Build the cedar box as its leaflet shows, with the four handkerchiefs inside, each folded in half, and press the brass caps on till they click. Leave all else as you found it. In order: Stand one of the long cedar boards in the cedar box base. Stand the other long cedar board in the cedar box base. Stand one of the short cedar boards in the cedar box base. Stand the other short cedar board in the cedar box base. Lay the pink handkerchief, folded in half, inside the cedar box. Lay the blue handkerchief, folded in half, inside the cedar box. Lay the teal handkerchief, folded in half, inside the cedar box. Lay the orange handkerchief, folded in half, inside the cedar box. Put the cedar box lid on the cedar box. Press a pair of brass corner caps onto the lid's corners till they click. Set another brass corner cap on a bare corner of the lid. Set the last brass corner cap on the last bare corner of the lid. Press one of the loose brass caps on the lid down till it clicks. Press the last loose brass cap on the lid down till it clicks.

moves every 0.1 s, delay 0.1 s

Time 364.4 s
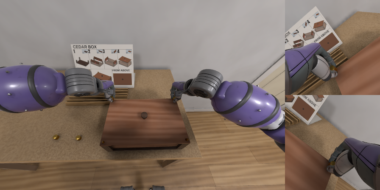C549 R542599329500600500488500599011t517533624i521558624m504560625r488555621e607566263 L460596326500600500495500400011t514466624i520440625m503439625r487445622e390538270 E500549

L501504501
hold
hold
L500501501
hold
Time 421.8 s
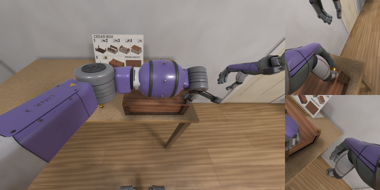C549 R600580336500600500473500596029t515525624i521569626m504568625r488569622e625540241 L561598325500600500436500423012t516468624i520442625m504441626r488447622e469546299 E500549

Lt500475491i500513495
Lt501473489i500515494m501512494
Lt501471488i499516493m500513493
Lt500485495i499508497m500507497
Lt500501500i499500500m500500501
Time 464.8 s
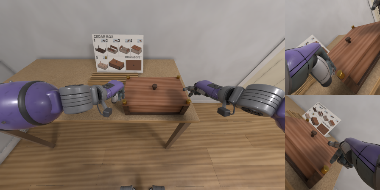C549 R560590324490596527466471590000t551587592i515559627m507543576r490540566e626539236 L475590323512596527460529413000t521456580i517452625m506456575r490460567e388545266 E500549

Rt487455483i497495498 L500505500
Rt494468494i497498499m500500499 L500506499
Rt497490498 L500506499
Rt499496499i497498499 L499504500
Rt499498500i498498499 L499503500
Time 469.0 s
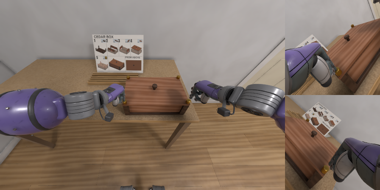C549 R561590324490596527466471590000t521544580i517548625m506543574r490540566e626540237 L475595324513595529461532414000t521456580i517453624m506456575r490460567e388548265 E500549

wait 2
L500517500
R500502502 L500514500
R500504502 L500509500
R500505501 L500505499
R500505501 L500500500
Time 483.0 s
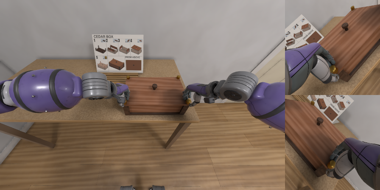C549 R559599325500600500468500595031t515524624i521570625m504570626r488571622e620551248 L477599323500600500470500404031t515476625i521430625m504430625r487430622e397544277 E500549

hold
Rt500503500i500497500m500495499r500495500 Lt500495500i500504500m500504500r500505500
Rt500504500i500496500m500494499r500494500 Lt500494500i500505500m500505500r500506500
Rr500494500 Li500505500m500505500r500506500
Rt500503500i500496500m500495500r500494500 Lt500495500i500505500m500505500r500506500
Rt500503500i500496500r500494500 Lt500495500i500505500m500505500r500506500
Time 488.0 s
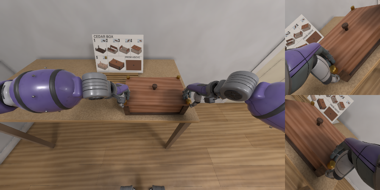C549 R559599325500600500468500595050t515514624i521579625m504579625r487577622e620551248 L477599323500600500470500404047t515485625i521421626m503423625r487425622e397544277 E500549

Rm500504500
Lr500497500
hold
Rt500498500i500502500m500502500r500501500 Lt500502500i500498500m501497500r500497500
R500497500t500492500i500507500m500508500r500507500 L500496500t501508500i500492500m501492500r500492500
R500493500t500487500i500512500m500513500r500512500 L500491500t501513500i500487500m500487500r500487500
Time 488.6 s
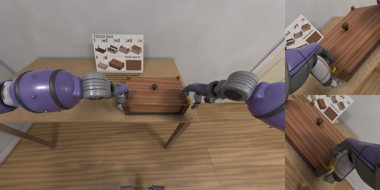C549 R559599324500600500468500595064t515507624i521587626m504586625r487587622e621551248 L477599323500600500470500404064t515493625i521413626m504413625r487413622e397544277 E500549

R501487500t500485499i500516499m500516500r500513499 L500485500t500516499i500487500m500484500r500484500
R501483500t500487499i500513499m500513500r500511499 L500481500t500513498i500491499m500487500r500490500
R501479500m500508500r500508500 L497476501i500493498r500493499
R503477500r500506500 L492474501
R509477502 L484477502500501500500
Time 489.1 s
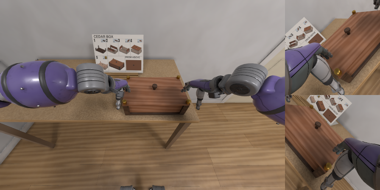C549 R560590324500600500468500595096t516488623i521604625m504606625r487605622e621548248 L476589324500600500470500404096t515512623i521396625m504394626r487395622e395539276 E500549

R515480503 L476483503r500499500
R519484503 L473486504
R521487504500499500500 L472488504e483489479
R523487505 L472488504500501500500
R523487504 L472488504
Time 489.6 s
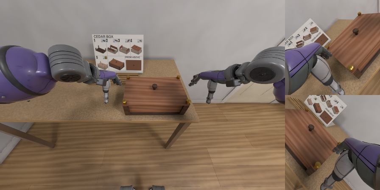C549 R569581326500600500467500594096t515488623i521604625m504606625r487607622e624542244 L463580325500600500469500405096t515512623i521394624m504394626r487393621e386533266 E500549

R522487504 L472488503
R522488504500499500500 L472488503
R523488504 L472488504500501500500
R523487504 L471488504
R523487504500499500500 L471487504
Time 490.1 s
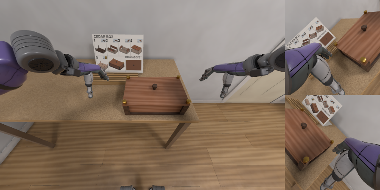C549 R581574328500600500466500594096t515488623i521604625m504606625r487607622e625537241 L448574327500600500468500405096t515512623i521394624m504394626r487393621e381531255 E500549

R522488504 L473488504
R519489504 L477490503500501501500
R516491503 L480491502
R512494502 L485494502
R509496501 L489496502
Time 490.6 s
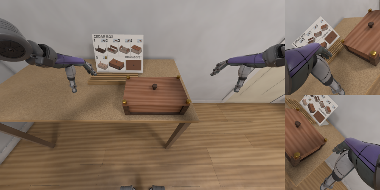C549 R591568330500600500465500594096t515488623i521604625m504606625r487607622e625536240 L435568329500600500467500406096t515512623i521394624m504394626r487393621e378530249 E500549

R505498501 L494497501
hold
hold
hold
hold
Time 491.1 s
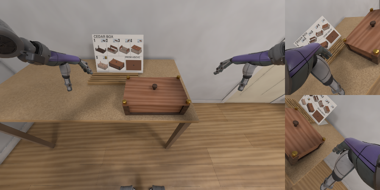C549 R593568331500600500465500594096t515488623i521604625m504606625r487607622e625536240 L433567329500600500467500406096t515512623i521394624m504394626r487393621e378530248 E500549

hold
hold
hold
hold
hold
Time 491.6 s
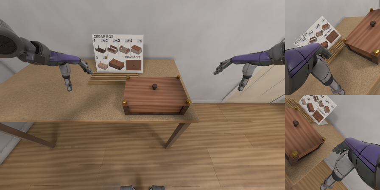C549 R593568331500600500465500594096t515488623i521604625m504606625r487607622e625536240 L433567329500600500467500406096t515512623i521394624m504394626r487393621e378530248 E500549

hold
hold
hold
hold
hold
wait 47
done
